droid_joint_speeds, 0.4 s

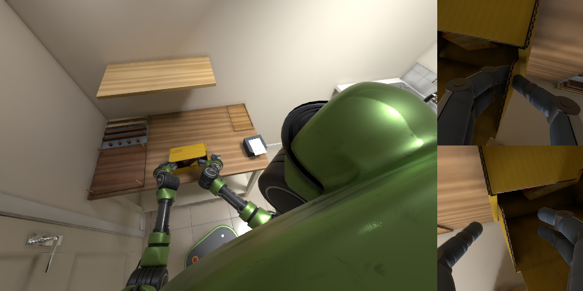R joints -12 -19 109 -55 -73 -28, 489 -263 117, 80 -12 -59, 26 95 17, 66, tips 0 -42 146, 12 41 146, -12 41 146. L joints -36 5 84 -45 -52 -47, 591 -87 110, 60 -55 -58, 56 81 -19, 0, tips 0 10 144, 12 -5 145, -12 -7 147. Torso joints 775. Base. Head -37 56. Camera 89 -43 919, 44 -34 -83, -61 -79 0

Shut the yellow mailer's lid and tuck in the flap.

[-0.03, -0.33, 0.63, 0.31, -0.08, -0.62, 0.48, 0.000, 0.000, 0.000, 0.000, 0.000, 0.000, 0.000, 0.000, 0.000, 0.00, 0.00, 0.00, 0.00, 0.00, 0.00, 1.00, 0.000, 0.003, 0.000, 0.000, -0.003, 0.000, 0.000, 0.003, -0.003, 0.000, 0.000, 0.000, 0.000, 0.00, 0.00]
